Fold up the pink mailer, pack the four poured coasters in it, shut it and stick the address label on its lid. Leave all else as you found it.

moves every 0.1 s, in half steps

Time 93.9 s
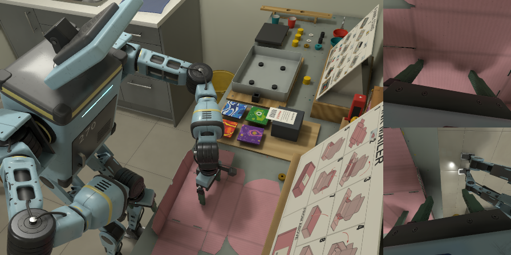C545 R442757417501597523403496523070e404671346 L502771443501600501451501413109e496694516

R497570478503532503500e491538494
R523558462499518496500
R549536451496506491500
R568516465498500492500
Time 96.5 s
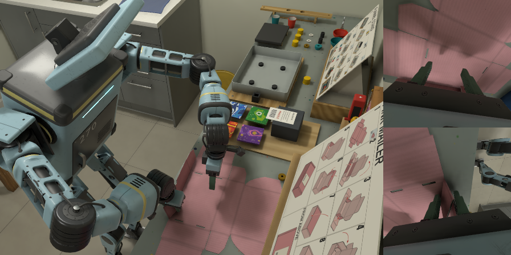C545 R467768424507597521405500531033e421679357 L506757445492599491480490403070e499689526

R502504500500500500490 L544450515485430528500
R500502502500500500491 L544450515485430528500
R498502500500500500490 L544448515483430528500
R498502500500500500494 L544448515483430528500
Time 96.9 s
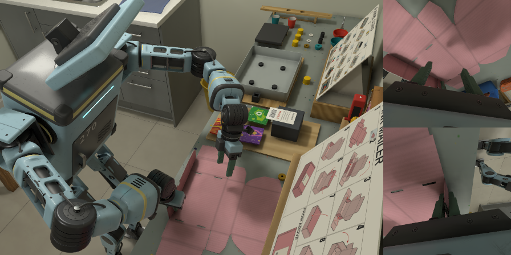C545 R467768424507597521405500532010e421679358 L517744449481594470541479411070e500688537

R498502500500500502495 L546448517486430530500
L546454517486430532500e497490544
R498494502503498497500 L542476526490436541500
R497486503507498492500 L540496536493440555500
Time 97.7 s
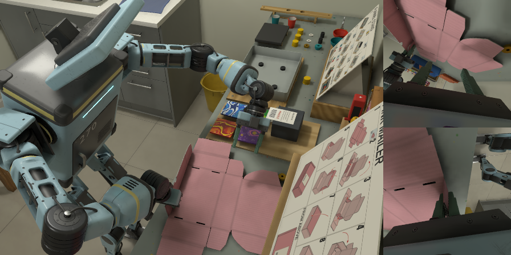C545 R467764424513595527405505530008e417678354 L535735462468569435594530486070e497693551

R497482503509496492500 L543506540492444561500
R497482503509496492500 L545506539492444561500
R497482503509496492500 L548508541494444560500
R497480505508496490500 L548508541495446562500
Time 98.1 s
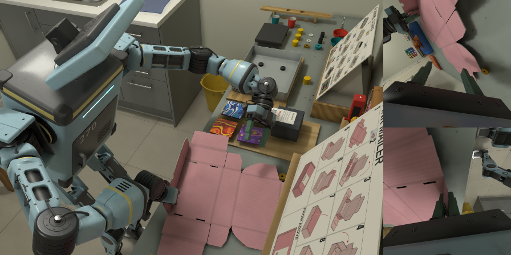C545 R466759425518593533404509527008e412678351 L545736471471552419570569519070e495698554

R499480504508498490500e483492489 L539518539492452567500
R497480505509498492500 L529528533491458572500
R497480505510496492500 L523536530489464574500
R497480505510496492500 L518534527488470570500
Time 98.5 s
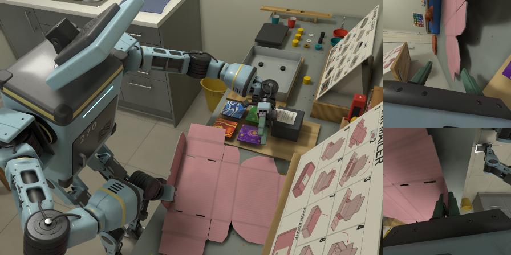C545 R465755426524589539404514526008e408676348 L552741479478533408516594530070e494704553

R498486502507498492500 L509526514493482544500
L503514503
R500498502
L500504500
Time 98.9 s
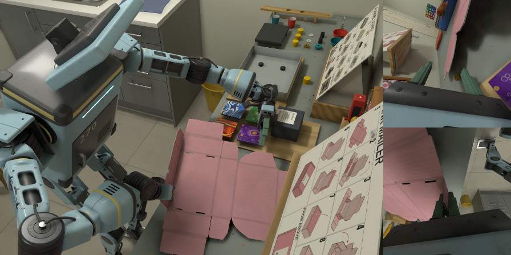C545 R465753426526587542405517526008e406676347 L553745481480526406495596527070e493707549

L500502500
hold
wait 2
R498500500
hold
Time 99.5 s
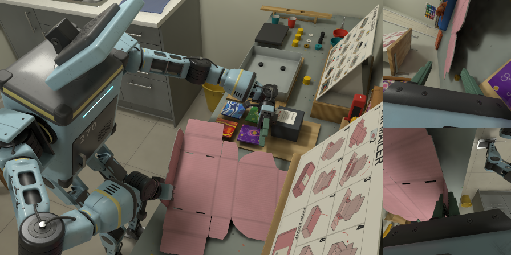C545 R465753426526587542405517525008e406676347 L553745481480526406495596527070e493707549

R498500500
hold
hold
L494516460500498502500
L487530419498496502500
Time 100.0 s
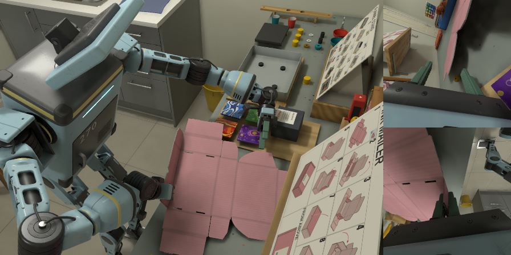C545 R465753427526587542405517526008e406676347 L552747475480526405494596527070e493708548

R500500500 L480536398
L484534405498496502500
L488528425
L494514454
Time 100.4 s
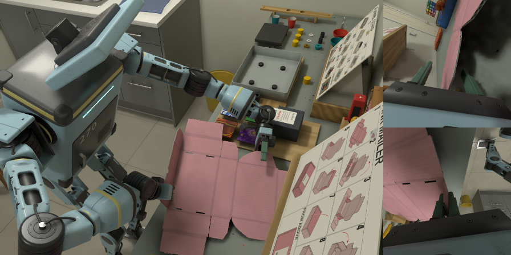C545 R465753426526587542405517525008e406676347 L549754457482524405492596526070e492712536

L495504478
hold
L500502500
hold
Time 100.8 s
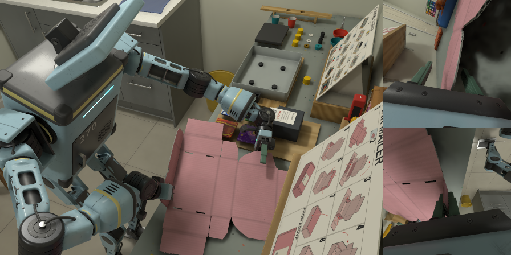C545 R465753427526587542405517526008e406676347 L549754455482525405493596526070e492712534

hold
L500500500500500500460
L500500500500500500460
L500500500500500500460
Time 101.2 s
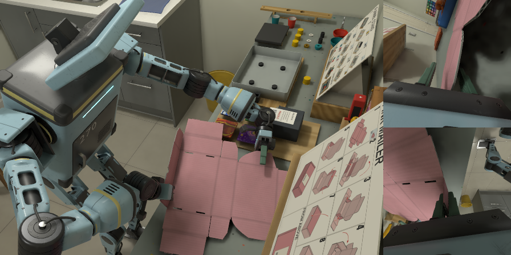C545 R465753427526587542405517526008e406676347 L549754455482525405493596526045e492712534

L500500500500500500460
L500500500500500500462
hold
hold
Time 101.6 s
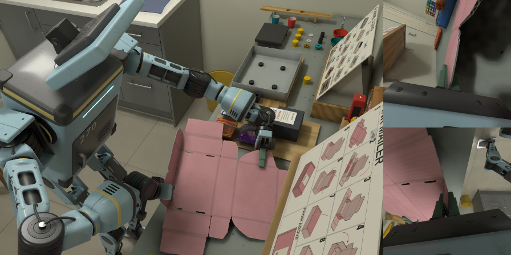C545 R465753427526587542405517526008e406676347 L549754455482525405493596526002e492712534

hold
L500496498499502496500
R498504500498500502500 L498484490494506483500
R498508500497502505500 L496468480489512470500
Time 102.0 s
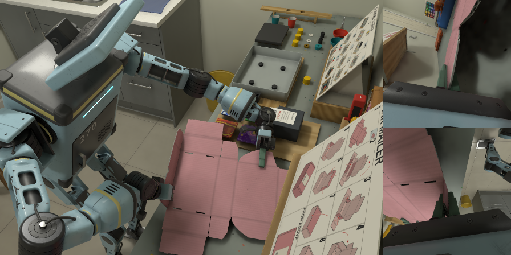C545 R465753427525588541405516526008e406676347 L549752454481524405502597524002e492712534

R498510500497504505500 L493462477486514462500
R498512500497504505500 L486460474485516460500
R500512500497504505500 L482462475483516461500
R500512502495506505500 L477464476483516461500
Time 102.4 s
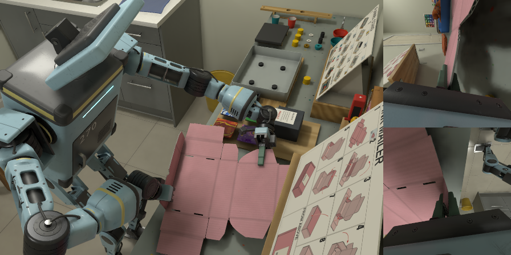C545 R464756426522590537405512528008e409677348 L547743449478519404532594511002e493711534

R500516502495508505500 L469472480482516463500
R503516503495508505500 L462478484480516463500e497506515
R507516503493508506500 L456480485480518463500
R509514502493510506500 L454480483480518463500
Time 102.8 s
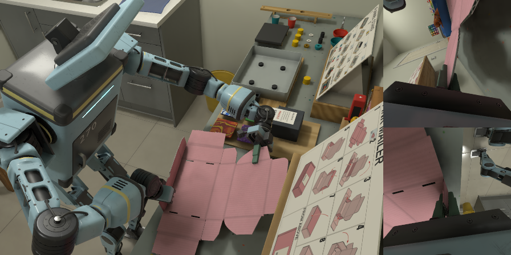C545 R462761427517594531405506531008e413678351 L541737446473512404558581494002e493711537

R508514500495510505500 L450486484480518465500
R509514502495508503500 L447490489481518467500
R509516502493508504500 L444494496479516468500
R507516503493508506500 L441500502477514468500
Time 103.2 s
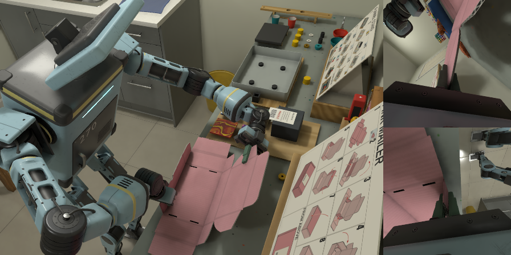C545 R462765427512596526407502537008e416679353 L532735445466506406577559476002e491715540

R507516505493506506500e525498519 L438502507477512468500
R507516505493506506500 L437502509477512468500
R507510503495504503500 L433504512479510468500
R507506503496502501500 L428508517481508467500
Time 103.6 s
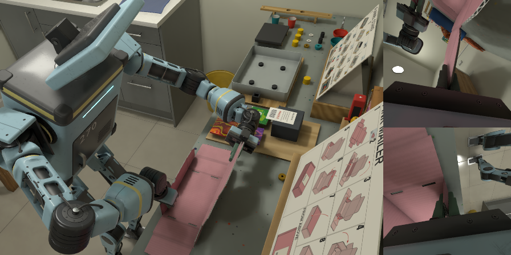C545 R462768427508597521409499541008e420680357 L520734449461500408588530463002e486721548

L421512523485506466500
L419520525485504466500
L416538528485502466500
L425550524487502470500
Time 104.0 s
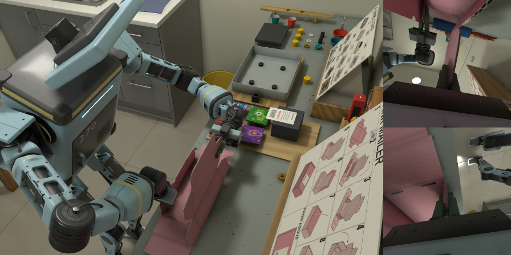C545 R462768427508598521409499541008e421680357 L504735455459500409591499459002e479726561

L474534503496502493500
L529506482508502517500e521492473
L557490470512500528500e538478455
L561494469513500530500
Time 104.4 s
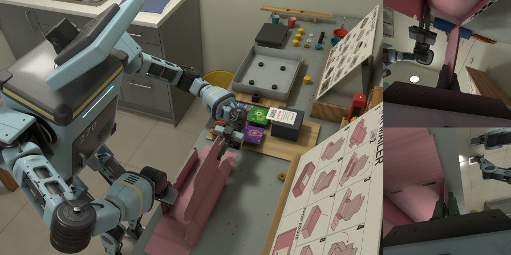C545 R463768427509598520409500542008e421680357 L510734452458500409590511458002e481725559

L563506468512498528500
L563518468512498526500
L540522477508498517500
hold
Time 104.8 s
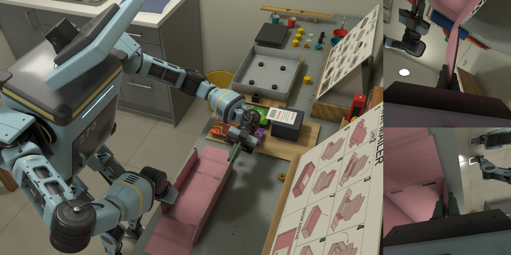C545 R463768427509598520409500542008e421680357 L520733448458500409587527459002e487721547

hold
hold
R502500500500500500500 L497522497
hold
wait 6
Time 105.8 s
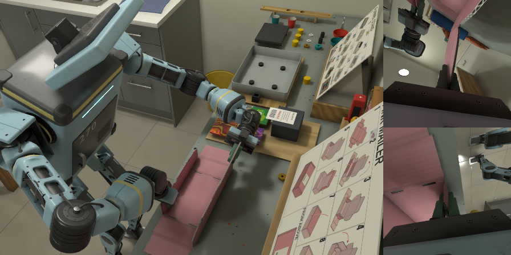C545 R463768427510598520410500543008e421680357 L521733448458500409587527460002e487721547

R502502500500500500512
hold
hold
hold
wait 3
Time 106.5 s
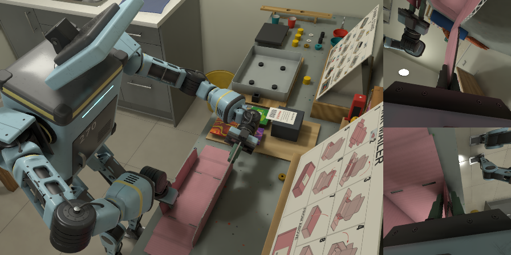C545 R463768427510598520410500543020e421680357 L521733447458500409587527460002e487721547

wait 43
R504498507500498500500
R517488539500496502500
R527470568500496502500 L497520497
R516442558500494500500
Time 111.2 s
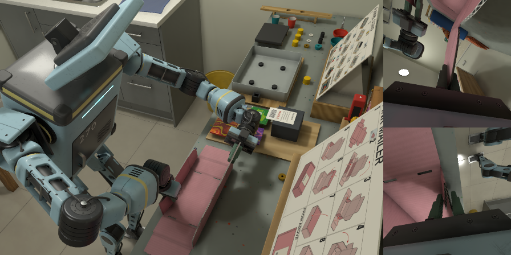C545 R465765435509598520409500541020e426680362 L521733447458500409587527460002e487721547

R502420530500488498500e510448510
R496416509497472495500
R499428494494456491500
R509458467497448486500
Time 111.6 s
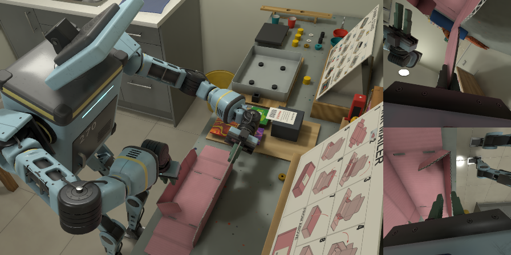C545 R466748438509598519403505522020e427669363 L521733447458500409588527460002e487721547

R521486444501448484500
R525498433500448482500
R525498433500448480500
R523498434502448479500e451504461
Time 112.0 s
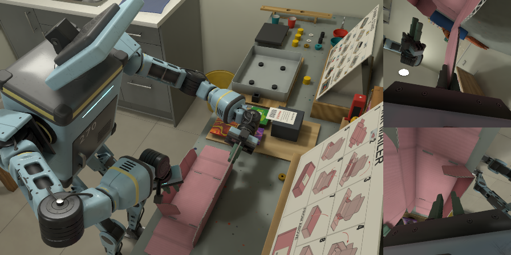C545 R470746426514596524403518483020e417669354 L521733447458500409588527460002e487721547

R520500430500448482500
R520508422500448480500
R517518415499448478500
R514522411499448478500
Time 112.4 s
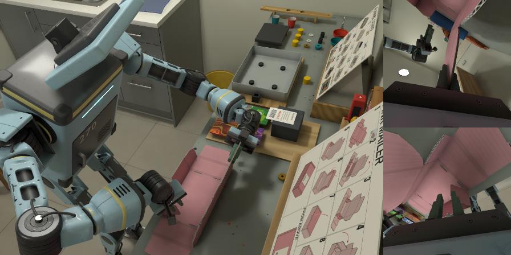C545 R474747409518593531420532449020e406673347 L521733447458500409588527460002e487721547

R516524413497448478500
R524526413497452478500
R534530409498456480500
R548536408500460482500
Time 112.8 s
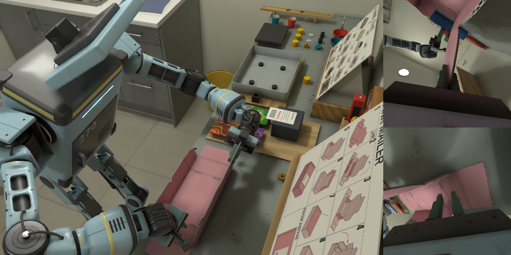C545 R479753390520591537449542425020e399680343 L521733447458500409588527460002e487721547

R561540413500466482500e526536515
R572538444503480483500
R574530482509494484500
R553524528518498480500
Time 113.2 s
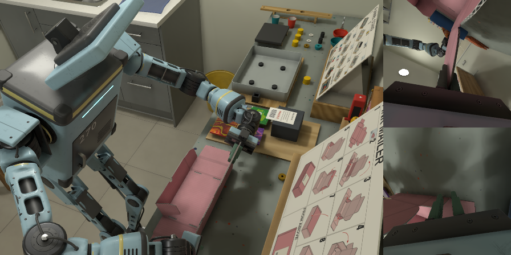C545 R493760378525586544467550420020e406689348 L521733447458500409588527460002e487721547

R522516557526496476500
R486508558524496477500
R461500547515498476500
R447496540503500477500
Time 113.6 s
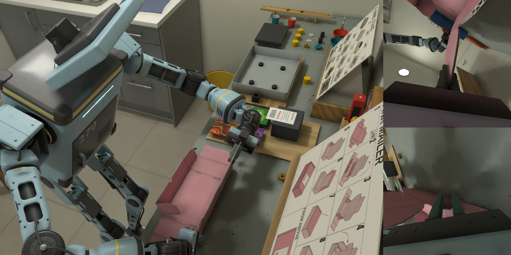C545 R491762389538573557479567429020e399696346 L521733447458500409588527460002e487721546

R446496542490500482500e447478472
R461496549480502492500
R479498556476504501500
R492498559474506501500
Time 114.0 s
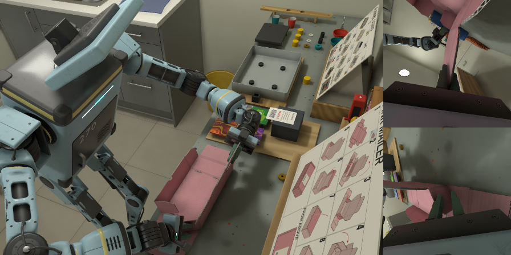C545 R483761399545576547483559421020e394689343 L520733447457500410587527459002e487721546

R504502556475506497500
R516502556478506490500
R534502552481506490500
R550502543486506491500
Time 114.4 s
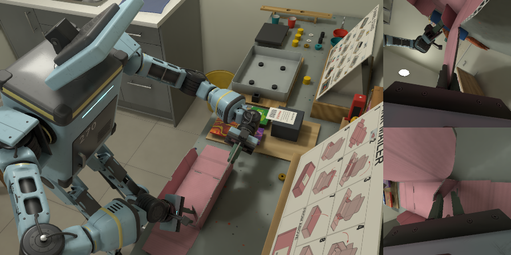C545 R486761411550581531482545413020e404688347 L520733447458500409587527459002e487721546

R558502531492504491500
R553504517497502495500
R536504505
R514502499
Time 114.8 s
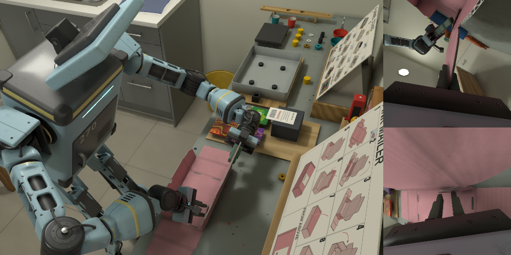C545 R496762416554580527482542411020e413690352 L521733447459499409588526460002e486721547

hold
hold
R477494515483502497528
R453484530469506496500
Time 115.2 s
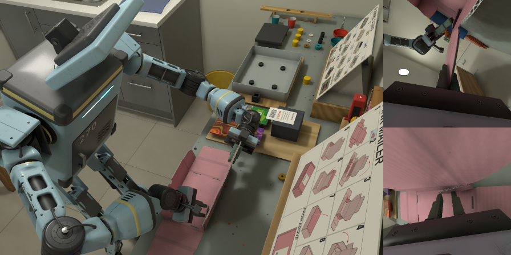C545 R494761417555581523482538409028e413690353 L521733447459499409588527460002e486721547

R449470521464512495500 L494518499
R457460499467516497500e518478508
R459454490469518498500e523470511 L494520499
R456458485471518498500e521474514
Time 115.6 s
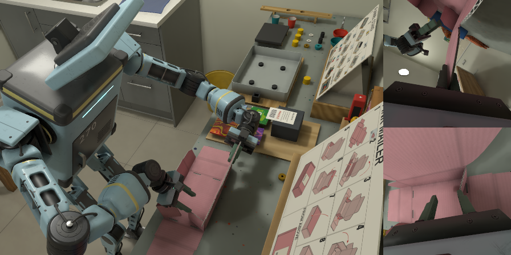C545 R484753419558581497473516405048e417687355 L521733447459499409588526460002e486721547

R443478465471518498500e504486501
R440504447475516497500e488500490 L494520499
R474544454485510497500
R515578474494504499500
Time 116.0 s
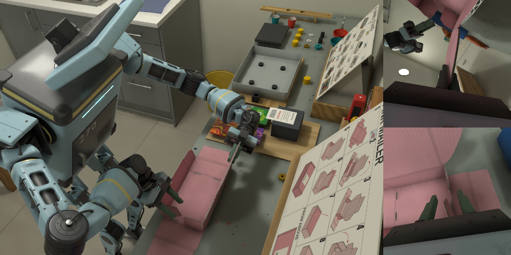C545 R474753411559578477463501407048e416687354 L520733447459499409588526460002e486721547

R526584486
R519568492
R519540492
R525520491
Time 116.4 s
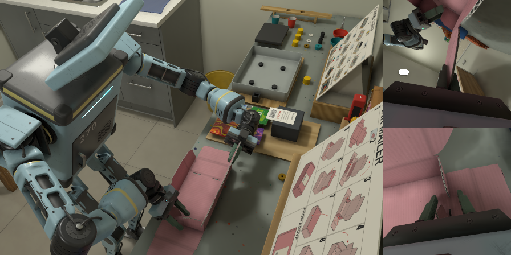C545 R479767409558578476462500407048e417694357 L520733447459499409588526460002e486721547

R528518488
R526516488
R515512493
hold
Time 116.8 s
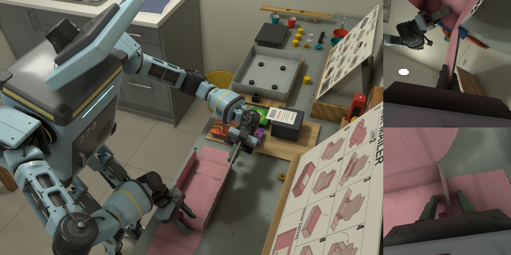C545 R484768407558578477462500407048e418694357 L520733447459499409588527460002e486721547

hold
hold
R500500498500500498460
R496496501500500498460
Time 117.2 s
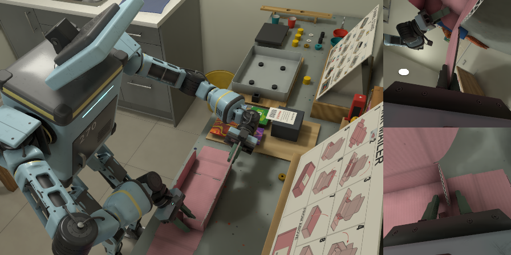C545 R483768407558578476462500407033e418694357 L520733447459499409588527460002e486721547

R496498501500500498460
R500502500
hold
hold
L502502500500500500500
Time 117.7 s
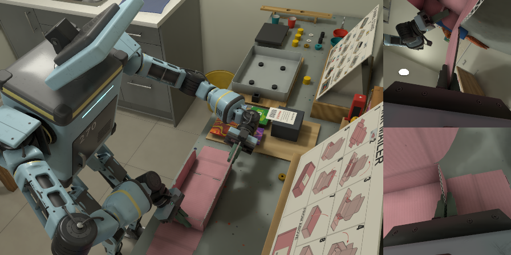C545 R483768407558578476462500407002e417694357 L520733447459499409588527460002e486721547

hold
R502504502500498500500
hold
L502502500500500500514
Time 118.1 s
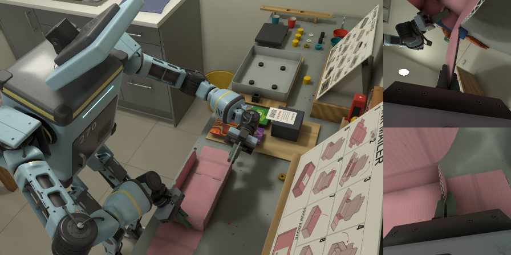C545 R483768407558578476462500408002e418694357 L520733447459499409588527460002e486721547

hold
hold
R500504500
L500502502
L511506532
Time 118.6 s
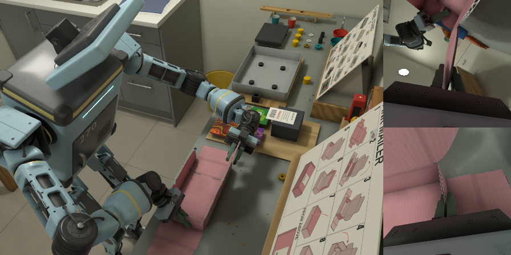C545 R483768407558578477462500407002e418694357 L521733447459499409588527460016e486721547

L525512570502500502500
L538510590
L540504592500502498500
L530508565499512478500
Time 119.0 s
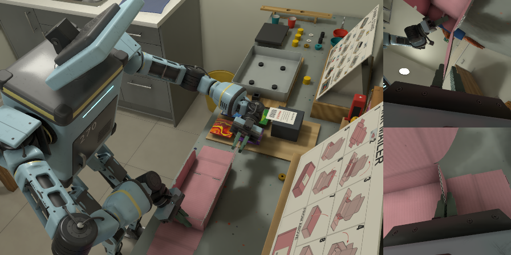C545 R483768407558578477463500407002e417694357 L527735465459500409588527460016e486719554

L517518533502522453500
L509526512504528440500
L511528512503530436500
L511530514501530436500
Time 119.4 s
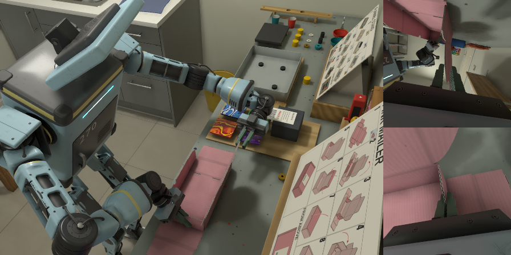C545 R483768407558578477463500407002e418694357 L531740470446520418582493444016e492712545

L513528514501530438500
L510530510503530438500
L508532507503530436500
L505534503503530436500
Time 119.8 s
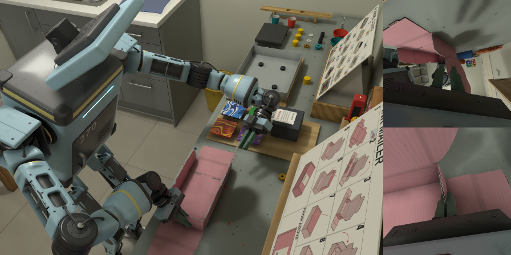C545 R483768407558578477463500407002e418694357 L533746473444547431556460427016e495707541

L502534500503530438500
L501534496501530438500
L503534497501528438500
L505532497501528438500e496494538
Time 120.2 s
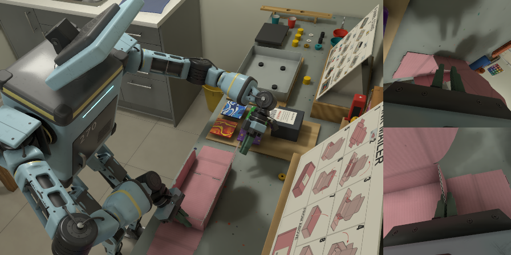C545 R483768407558578477463500407002e418694357 L534753473458571443515444419016e494706547

L505530497501528438500
L505530495501530438500
L505530493500528441500
L491522477485518460500
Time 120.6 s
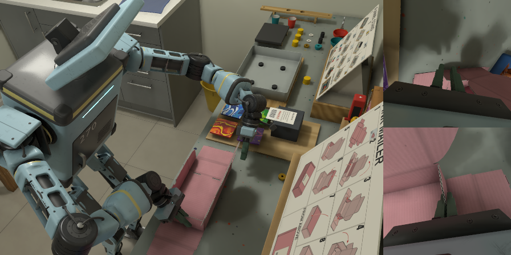C545 R483768407558578477463500407002e418694357 L535760472482585450471447420016e493706555

L470518457471508488500
L450510468465504501500
L436502489469504498500
L433498510479502490500
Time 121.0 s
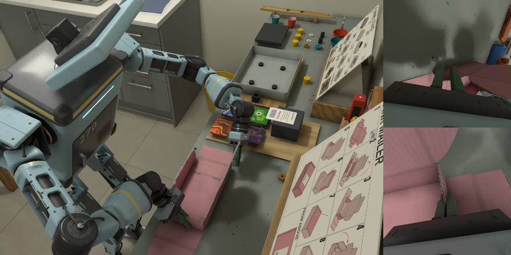C545 R483768407558578477463500407002e418694357 L525762466485573434463434435016e487713562

L429498513490500484500
L427500495508496478500
L427500473522492477500
L439498454521492475500
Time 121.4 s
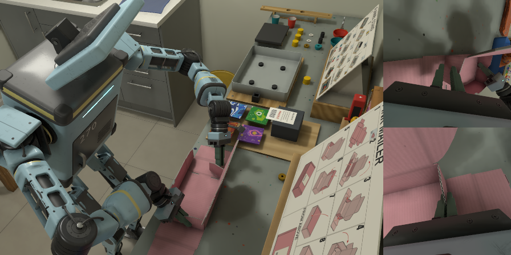C545 R483768407559578478464500407002e417694357 L510761465499577436455443432016e484711571

L457500444515494474500
L479500439507494476500
L496500435504496481500
L511502438501498487500
